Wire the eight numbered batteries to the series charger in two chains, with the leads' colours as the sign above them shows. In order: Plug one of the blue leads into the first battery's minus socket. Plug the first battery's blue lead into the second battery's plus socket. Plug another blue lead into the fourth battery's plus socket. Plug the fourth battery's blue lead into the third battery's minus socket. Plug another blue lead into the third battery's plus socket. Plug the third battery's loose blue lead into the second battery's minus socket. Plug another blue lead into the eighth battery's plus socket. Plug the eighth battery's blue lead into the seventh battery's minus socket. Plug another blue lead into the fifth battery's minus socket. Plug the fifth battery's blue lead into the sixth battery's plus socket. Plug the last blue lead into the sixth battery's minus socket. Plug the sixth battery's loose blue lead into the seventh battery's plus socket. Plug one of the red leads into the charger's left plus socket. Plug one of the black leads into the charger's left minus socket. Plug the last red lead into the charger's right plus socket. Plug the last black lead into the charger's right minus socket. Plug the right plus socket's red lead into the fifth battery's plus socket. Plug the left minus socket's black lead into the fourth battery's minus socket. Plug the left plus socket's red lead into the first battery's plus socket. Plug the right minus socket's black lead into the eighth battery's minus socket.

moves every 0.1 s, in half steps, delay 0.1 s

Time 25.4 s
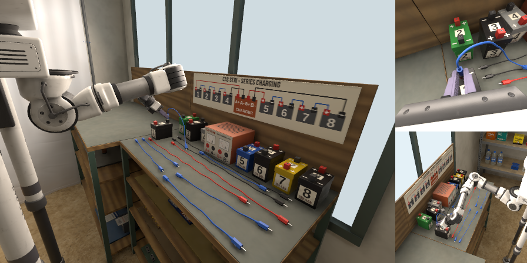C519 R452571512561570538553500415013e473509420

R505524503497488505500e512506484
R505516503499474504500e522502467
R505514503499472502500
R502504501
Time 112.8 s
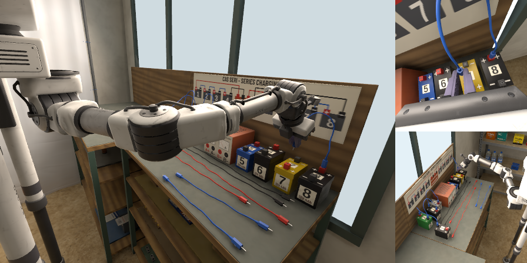C519 R585560398547578542559509419012e478529331

R523524514500494485500
R510512507500498492500
hold
hold
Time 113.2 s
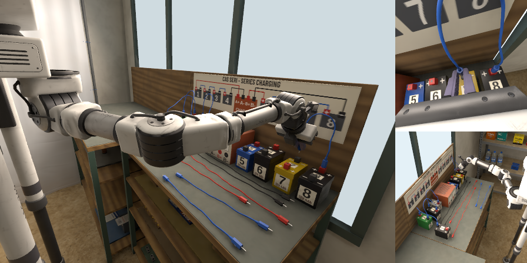C519 R591564401554572544563500423012e479533334

hold
R499510498
R499518496501500502500
R499520498
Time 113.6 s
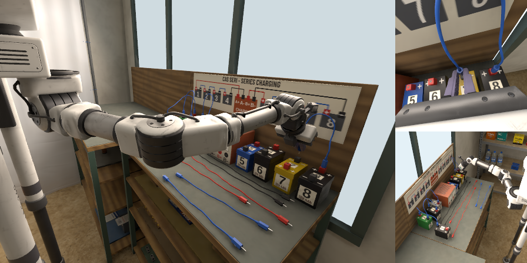C519 R591566401554572544563500422012e479533333

R500518500
R498518501
R498518501
hold
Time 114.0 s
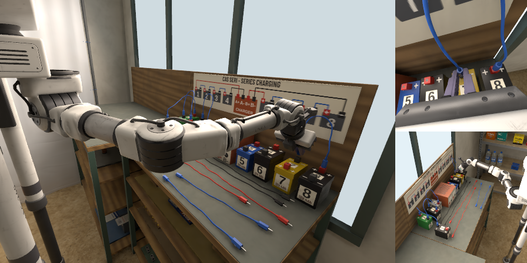C519 R591569401554572544563501422012e479536333

hold
hold
R500514500
R500522500
R502528501
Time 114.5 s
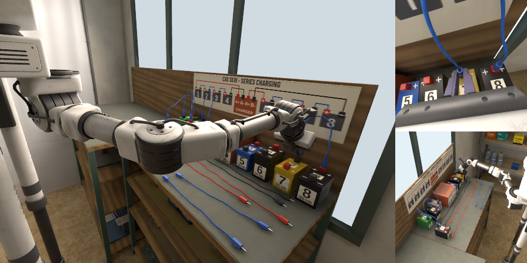C519 R591570401554571545563501422012e479537333

R503530503
hold
hold
R500508500
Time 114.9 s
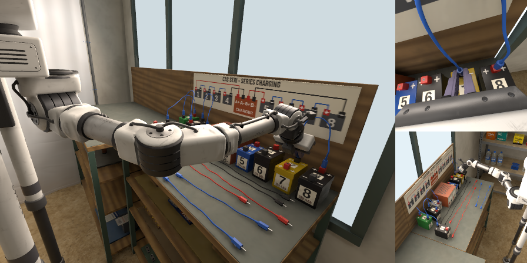C519 R591572401554571545563501422012e479539333

R499500498e502488501
R498498499
hold
hold
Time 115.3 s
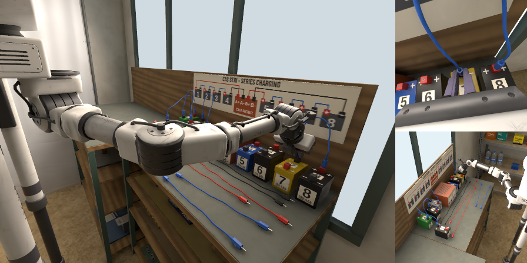C519 R591572401554572544563501422012e479537333

R498498499499500502513
hold
hold
R498498499500500500500
hold
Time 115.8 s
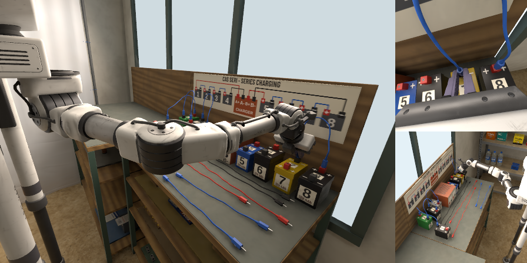C519 R591572401553572544563501422012e479537333

R500498500
R500498500
R495492497
R489484491500500500496
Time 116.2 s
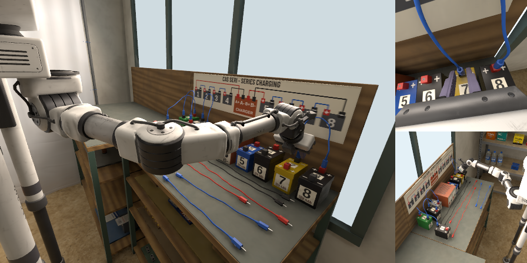C519 R590572400553572544563501422025e479537333

R477474484497504503500
R465470479494508508500
R450476479489514514500e485458469
R443486483487520520500e485450477
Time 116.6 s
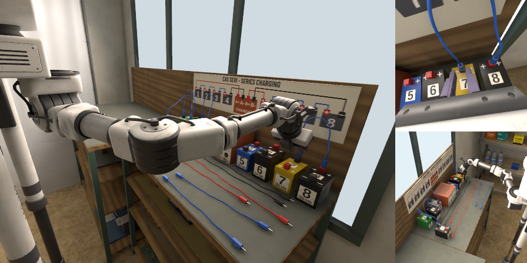C519 R586567398553574541561501421021e477534329

R438494489486524523500e490452486
R437500491486524525500e494454495
R436504494486524525500
R436506494487526527500
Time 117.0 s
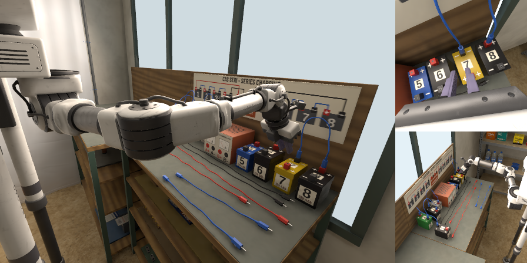C519 R574565395547585526547501412021e474524325

R434508494489526526500
R434510496491524528500
R436512496491524528500
R437512498491524528500e503478512
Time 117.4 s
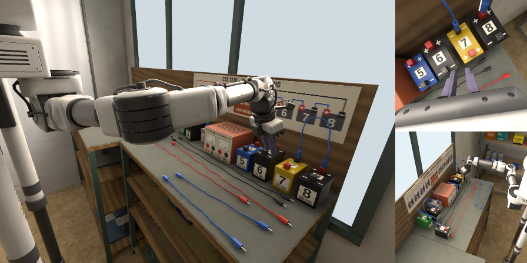C519 R560566393534593512530501405021e474518325

R437512498494524529500e503482510
R437512498496526528500e502490506
R437512498498526528500e501496502
R437512498498524528500e500500500
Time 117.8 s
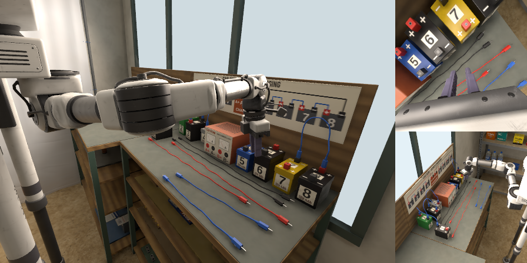C519 R547568393516599503513501401021e474515327

R437514498498524530500e499504498
R437516500500524529500e499508496
R437516500502526529500e498512492
R437514500504526528500e494514487
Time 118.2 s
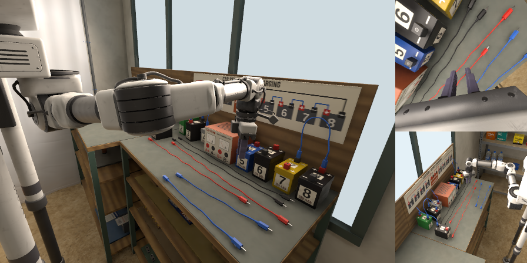C519 R534571393496600501495500400021e474515326

R437514500504526528500
R439518499506524527500
R439518499506524529500
R439516499508526529500
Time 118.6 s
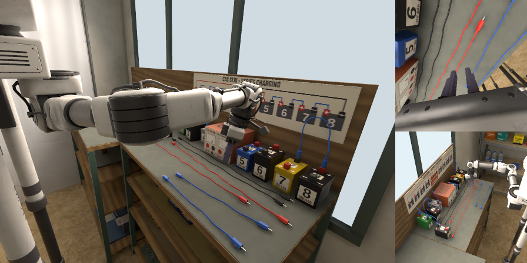C519 R521574392477597506477500403021e472519323

R439518499510526526500
R440518501510524526500e478528469
R440520503512524526500e473532464
R440522503514526525500e470536461
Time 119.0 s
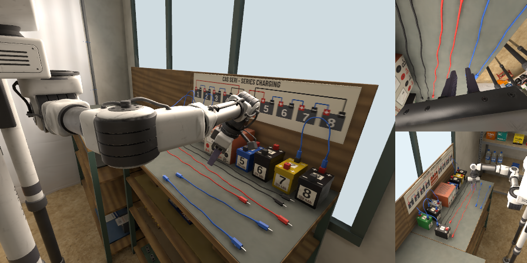C519 R508578392461590517459500409021e468525317

R440524503514526525500
R443524504514524525500
R448524507515524523500
R453526510516524520500
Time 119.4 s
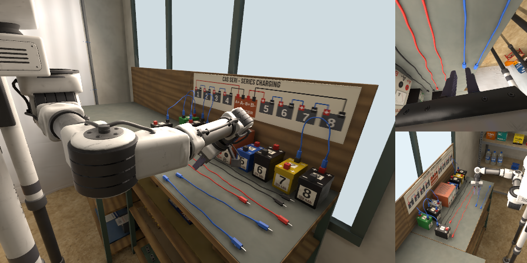C519 R496583393450580534443500418021e461533309

R465522508513518515500
R479514506509510510500
R491506505
R496504501501502502500
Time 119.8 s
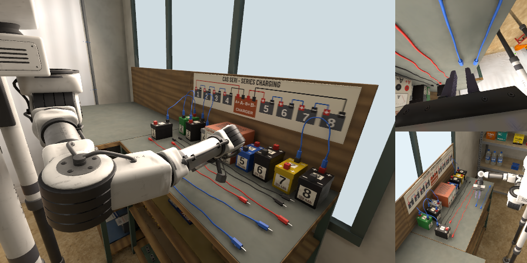C519 R489587395447571547433500426021e454542304

hold
hold
R490514509
R480530518499498498500
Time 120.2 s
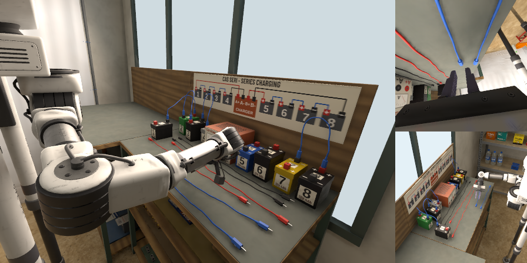C519 R488588395447570548432499426021e454543304

R470542527e501520504
R470546532e501520504
R472538527e501516504
R482524516
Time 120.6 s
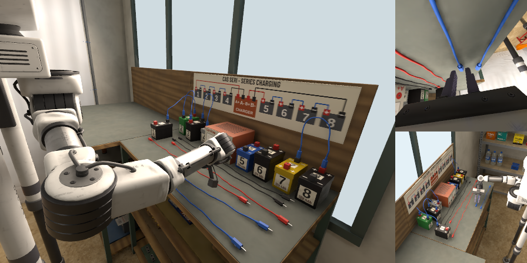C519 R483596400447571547433500426021e454546304

R492512507
hold
hold
R500498500500498500479
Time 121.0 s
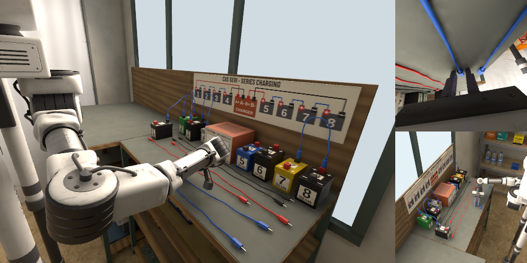C519 R481599402447571547433500426021e454548305

hold
R500500500500500500500
hold
hold
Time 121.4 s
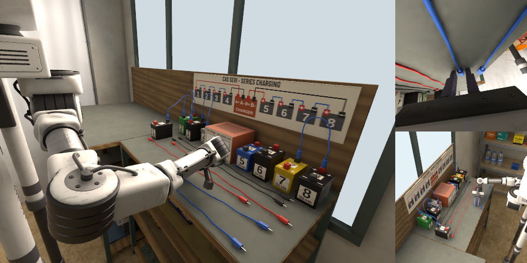C519 R481599402447571547433500425018e454548305

hold
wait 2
R502494499497496497500
R504486501494492493500
R509472502490486488500
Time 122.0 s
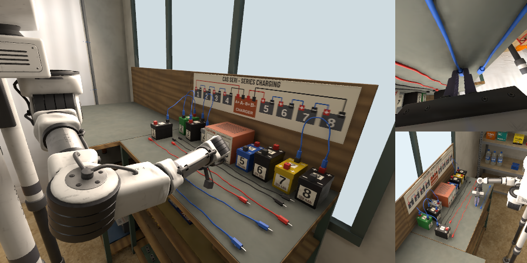C519 R481598402447572545435500424013e455547305

R515464502487480483500
R524460503485476477500
R529460506484474475500
R533462507486474475500
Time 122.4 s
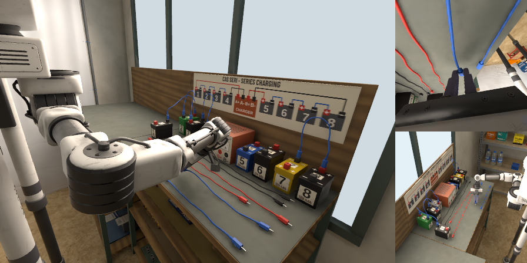C519 R485591403452582531446500416013e461538309

R535466506487476477500
R538468508488476474500e529444535
R538468510488476474500
R541470511490474474500
